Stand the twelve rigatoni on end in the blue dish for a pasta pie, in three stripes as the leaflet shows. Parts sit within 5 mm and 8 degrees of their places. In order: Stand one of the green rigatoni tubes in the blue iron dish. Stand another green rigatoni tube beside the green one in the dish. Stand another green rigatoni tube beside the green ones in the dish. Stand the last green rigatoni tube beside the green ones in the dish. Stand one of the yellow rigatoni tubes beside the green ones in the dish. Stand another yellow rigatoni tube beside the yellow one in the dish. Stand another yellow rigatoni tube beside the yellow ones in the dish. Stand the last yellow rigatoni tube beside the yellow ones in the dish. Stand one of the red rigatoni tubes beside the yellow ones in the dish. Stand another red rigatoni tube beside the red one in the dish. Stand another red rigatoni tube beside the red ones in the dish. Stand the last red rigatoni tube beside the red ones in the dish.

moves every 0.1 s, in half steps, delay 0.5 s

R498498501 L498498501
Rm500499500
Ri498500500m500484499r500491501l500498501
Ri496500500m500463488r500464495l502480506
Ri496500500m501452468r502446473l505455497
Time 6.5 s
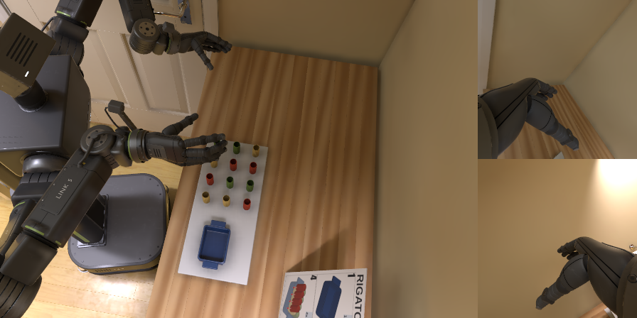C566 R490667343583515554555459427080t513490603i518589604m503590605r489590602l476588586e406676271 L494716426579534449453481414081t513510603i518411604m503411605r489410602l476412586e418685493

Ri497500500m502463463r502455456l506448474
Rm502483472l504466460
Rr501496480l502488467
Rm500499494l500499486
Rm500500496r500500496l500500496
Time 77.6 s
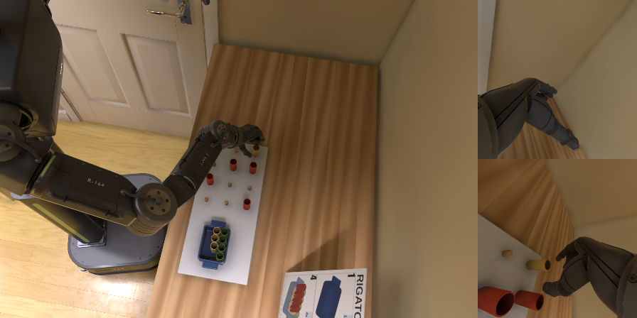C566 R521773387542587476554498584029t513510604i513568606m505536562r492534555l482533550e458705317 L494661426579534449453481414081t513510603i518411604m503411605r489410602l476412586e418629493

hold
R497498499
hold
hold
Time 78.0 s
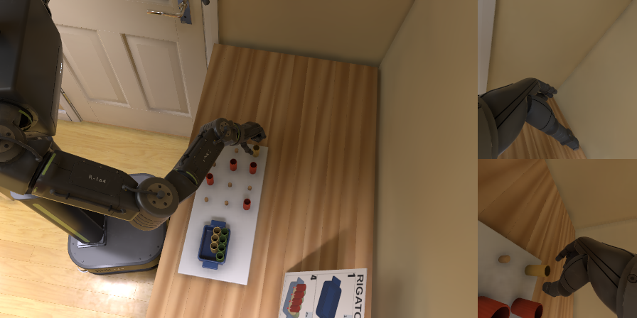C566 R521773388542588476553497585029t513510604i513568606m505536562r492534555l482533550e459705317 L494660426579534449453481414081t513510603i518411604m503411605r489410602l476412586e418629493

hold
hold
R498500494
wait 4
R497510499t500503501i500498500
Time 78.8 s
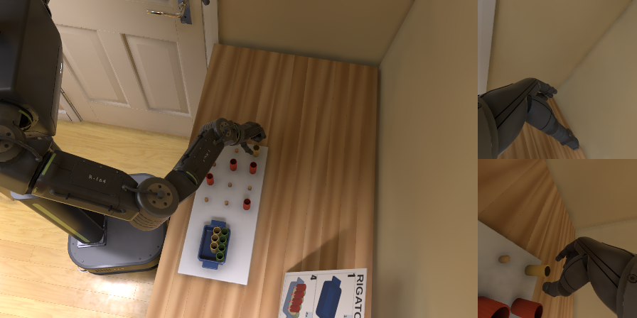C566 R521773388542588476553497585029t513510604i513568606m505536562r492534555l482533550e459705317 L494661426579534449453481414081t513510603i518411604m503411605r489410602l476412586e418629493

R497522499t500506501i500495500
R497524499t500505500
R499520498t500505500i500495500
R499510498t500505500i500494500
Ri500494500
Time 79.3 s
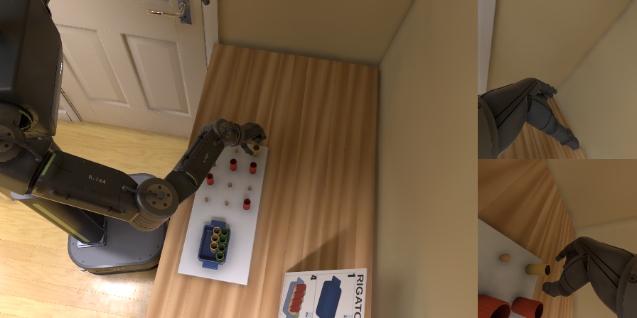C566 R521773388542588476553497585029t513510604i513568606m505536562r492534555l482533550e458705317 L494661426579534449453481414081t513510603i518411604m503411605r489410602l476412586e418629493

Rt500504500i500494500
R497500499t500505500i500494500
Rt500506500i500494500
R497498499i500494500
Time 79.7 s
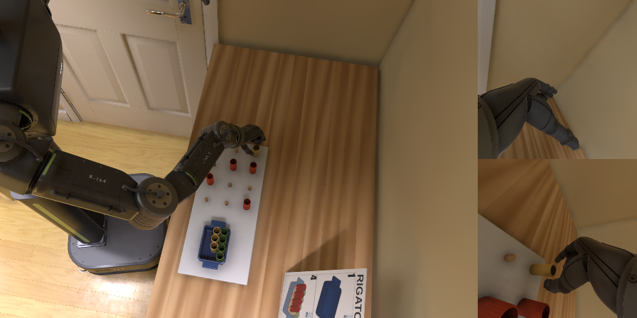C566 R521777387542588476553498585021t513516605i513563606m505536562r492534555l482533550e458707319 L494661426579534449453481414081t513510603i518411604m503411605r489410602l476412586e418629493

R497490499t499505500i500493500
R497480499t500504498i500494498
R496458495500502500500t500509497i501491496m500500498r500500498l501500499
R494438487499504498500t501514496i502487495m500500497l501500498
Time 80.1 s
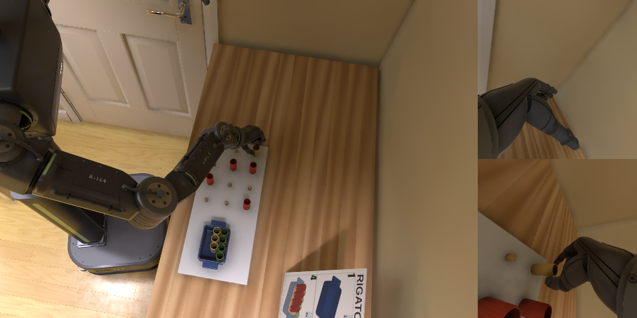C566 R521777388542588476553497585012t513521605i513556606m505536562r492534555l482533550e457707319 L494661426579534449453481414081t513510603i518411604m503411605r489410602l476412586e418629493

R482422462501512497500i502488496r500500497
R467420435501518496500i502489497m500500497l501500498e494468420
R455434403502526493500t501512496r500500498l501500498
R446454383502530493500i502488496m500500497r500500498
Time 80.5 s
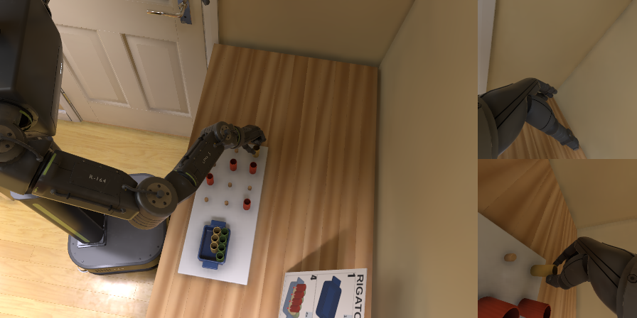C566 R521776388542588476553497585009t513523605i513553606m505536562r492534555l482533550e458706318 L494661426579534449453481414081t513510603i518411604m503411605r489410602l476412586e418629493

R440476372502534493500
R437490369499536492500t501511497m500500497r500500498l500500498
R437496367499536492500e439498408
R437500367499536492500e436492411
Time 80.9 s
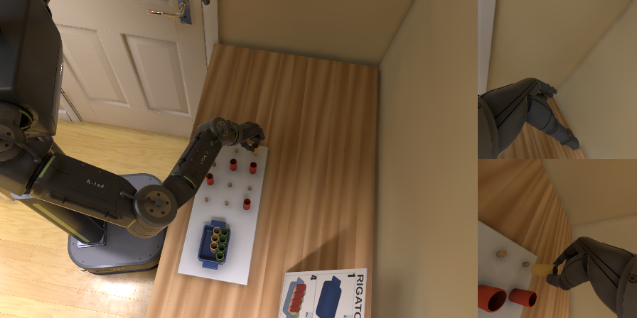C566 R519765382542587474558496581007t513524605i513553605m505537559r492534553l483533548e457702307 L494661426579534449453481414081t513510603i518411604m503411605r489410602l476412586e418629493

R437500367501536491500m500500498r500501498l500501498
R437502367501536491500
R437502367502536493500
R437502367500536494500m500501499r500501499l500501499
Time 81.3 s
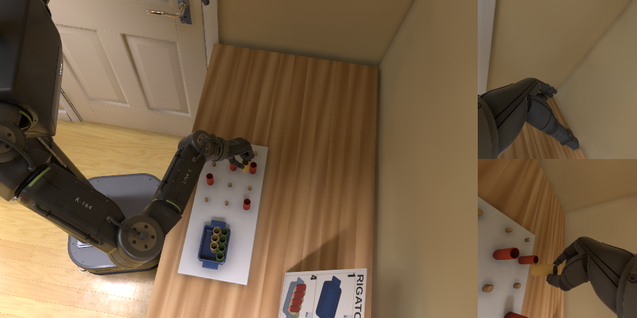C566 R510761363540586468571493570007t513524604i513552605m505537556r492533551l483533546e449702291 L494660426579534449453481414081t513510603i518411604m503411605r489410602l476412586e418629493

R437502367500536494500
R437502369499536492500e430464438
R442500378499534492500
R448500390500530494500r499501499
